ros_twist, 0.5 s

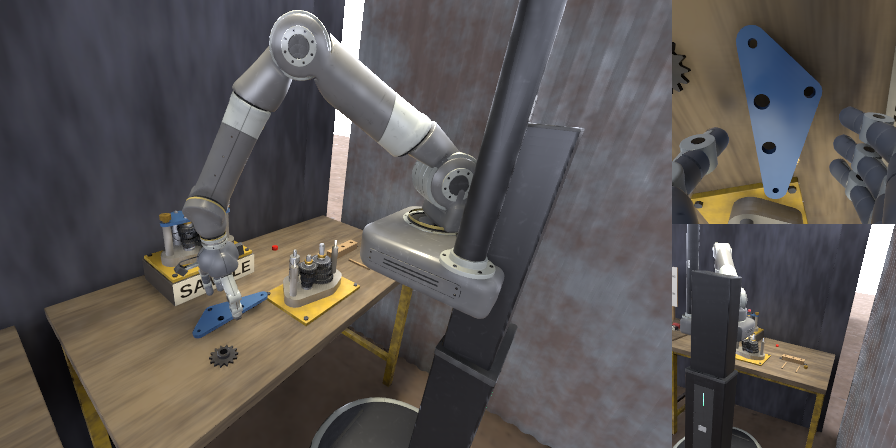R 479 286 65, 1 -15 -99, 97 -23 5, 107, tips 0 -69 176, 30 62 178, 0 62 178, -30 62 178. Base. Camera -159 665 589, 56 -74 -37, -77 -63 9

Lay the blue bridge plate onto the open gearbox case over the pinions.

twist: {linear: {x: 0.009, y: 0.036, z: -0.014}, angular: {x: -0.01, y: 0.01, z: 0.06}}
gripper: {position: 0.099}
thumb: {thumb_x: 0.000, thumb_y: -0.001, thumb_z: 0.000}
index: {index_x: 0.000, index_y: -0.001, index_z: 0.000}
middle: {middle_x: 0.000, middle_y: -0.001, middle_z: 0.000}
ring: {ring_x: 0.000, ring_y: 0.000, ring_z: 0.000}
cmd_vel: {linear: {x: 0.000, y: 0.000}, angular: {z: 0.000}}
